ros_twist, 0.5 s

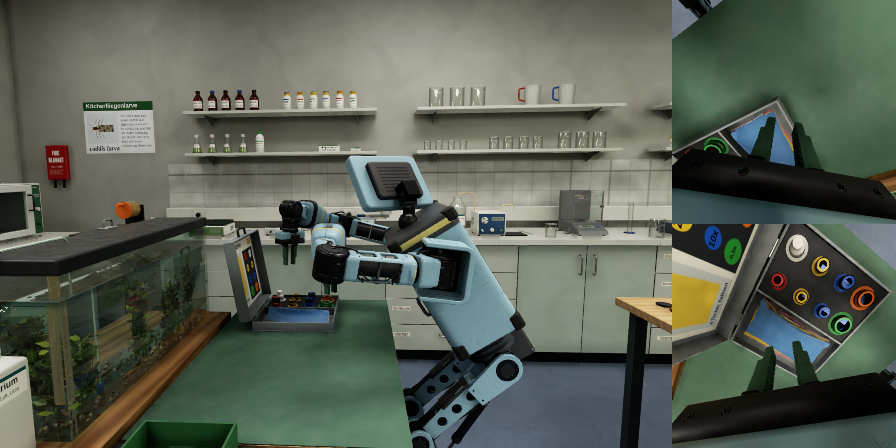R 591 -124 230, 5 2 -100, -70 -71 -5, 25. L 415 47 164, 2 -2 -100, 65 76 0, 25. Base. Camera 304 1542 579, 6 -99 -12, -100 -6 -1

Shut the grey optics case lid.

right_twist: {linear: {x: 0.029, y: -0.013, z: 0.110}, angular: {x: 0.11, y: -0.17, z: -0.55}}
right_gripper: {position: 0.025}
left_twist: {linear: {x: -0.034, y: 0.121, z: 0.023}, angular: {x: 0.02, y: 0.03, z: -0.58}}
left_gripper: {position: 0.025}
cmd_vel: {linear: {x: 0.000, y: 0.000}, angular: {z: 0.000}}
